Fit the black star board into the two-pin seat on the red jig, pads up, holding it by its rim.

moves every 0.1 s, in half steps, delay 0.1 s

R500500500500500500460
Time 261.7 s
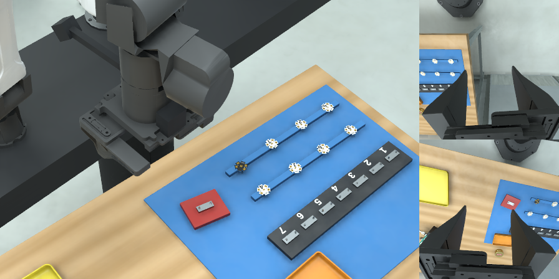C550 R478672395501600500571499570075 L574672491500600499572501570075

R506506504500494500500
R514514508500486500500
R522524516500474500500
R532536523500466502500
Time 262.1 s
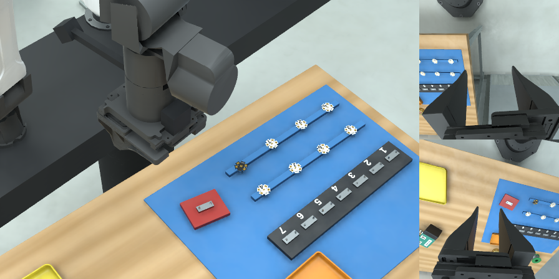C550 R479672395502600500569499573035 L574672491500600499572501570075

R535544527500460502500
R537546527500458502500
R538544525498456502500
R540544523498456502500
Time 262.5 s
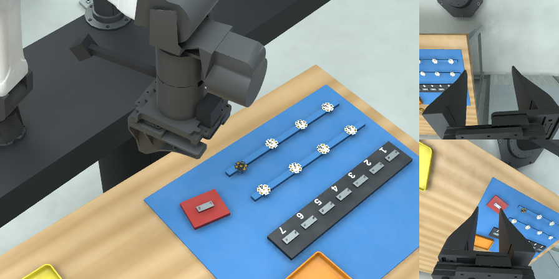C550 R487680401502600500546499589035 L574672491500600499572501570075

R538544525498456502500
R537544527500458504500
R537542527500458504500
R539542527498456502500
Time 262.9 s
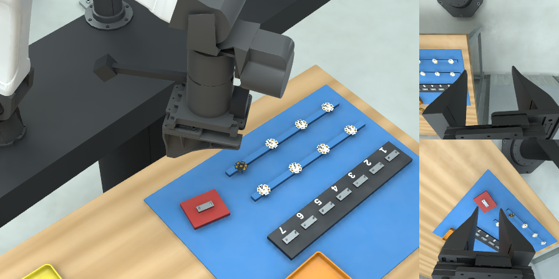C550 R494687406502600500519500598035 L574672491500600499572501570075

R541540527498456500500
R539542527498458500500
R539544527498458502500
R542544525498456502500
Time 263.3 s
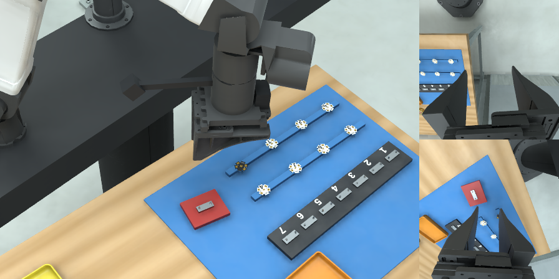C550 R502694411503600499491501600035 L574672491500600499572501570075

R541542527498456502500
R543542527498456500500
R545540527498456500500
R548538523498458500500
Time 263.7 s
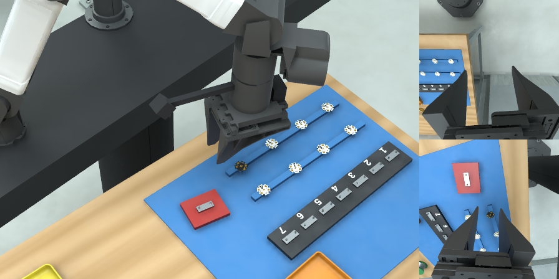C550 R509703416502600499463501593035 L574672491500600499572501570075

R544534519498462500500
R536530519498468498500
R526524517498474500500
R520518510498482500500
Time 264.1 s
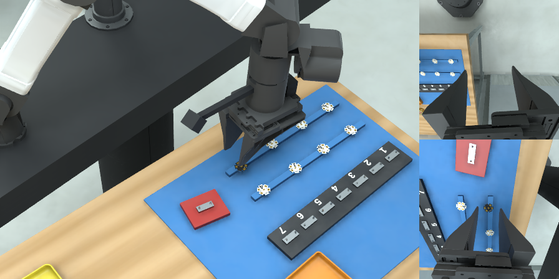C550 R516708420503600500443502582035 L574672491500600499572501570075

R514512504498490500500
hold
hold
R506516506
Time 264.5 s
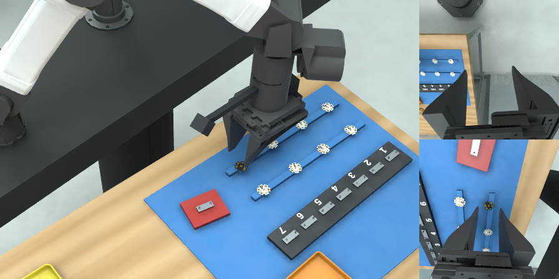C550 R518710421503600499439502579035 L574672491500600499572501570075

R508528510
R504536510
R496536508
R494534504
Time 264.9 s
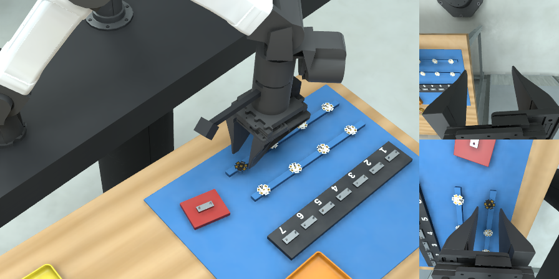C550 R519713423504600499438503578035 L574672491500600499572501570075

R494530502
R496526500
R494520500
R496516502
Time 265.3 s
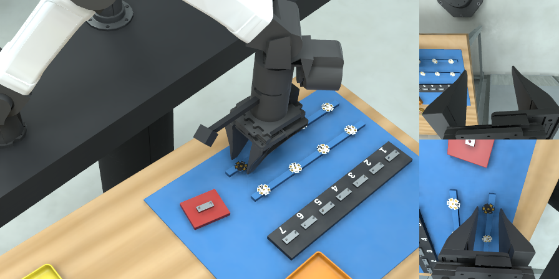C550 R519717423504600499438503578035 L574672491500600499572501570075

hold
hold
hold
R496510500498500502497
R496510500498500502496
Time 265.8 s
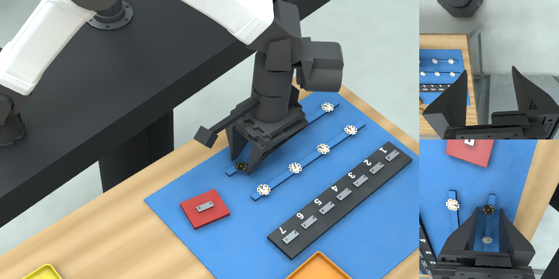C550 R519718423504600499438503578035 L574672491500600499572501570075

hold
R494508502498500504497
hold
R496508500500500502497
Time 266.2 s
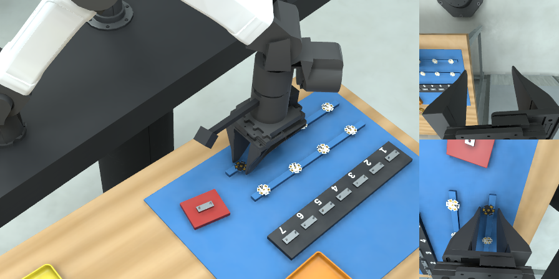C550 R519718423504600499438503578028 L574672491500600499572501570075

hold
R496508502500500502497
hold
R496508500500500502497
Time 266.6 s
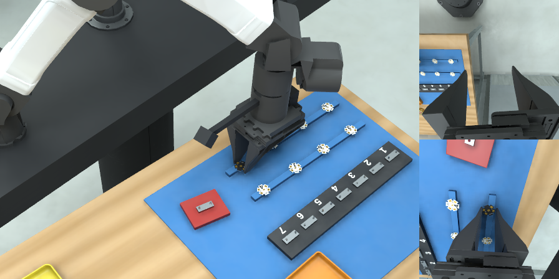C550 R519718423504600499438503578022 L574672491500600499572501570075

hold
R496506502500500502497
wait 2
R494508500500500504496
R494508502500500504509
R496506502
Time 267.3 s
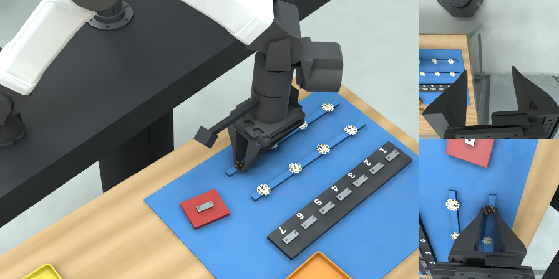C550 R519718423504600499438503578019 L574672491500600499572501570075

hold
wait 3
R496492500500500502507
R494474498500502502500
R486446486500506500500
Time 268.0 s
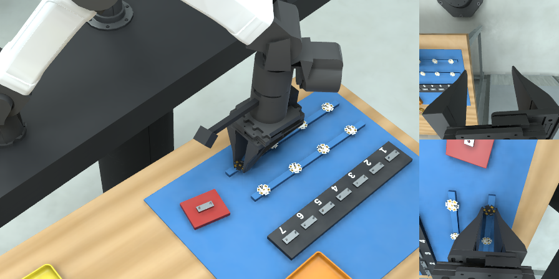C550 R519718423503600499438503578019 L574672491500600499572501570075

R481424470500514498500
R471426445502520494500
R463448429502524494500
R455478427502522496500
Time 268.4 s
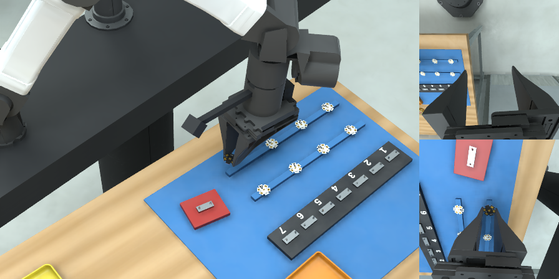C550 R514708417501600499444501583019 L574672491500600499572501570075

R455502439502518500500
R465514459502512500500
R480514476
R492510488502502498500
